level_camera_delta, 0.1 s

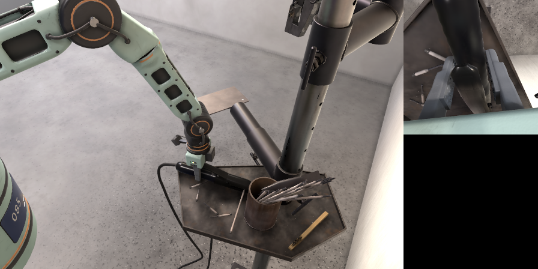R 5 806 654, 6 100 1, 34 -3 94, 35. Camera 818, 1 70 72, 100 -1 0

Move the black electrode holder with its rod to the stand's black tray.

R499500500500500500512
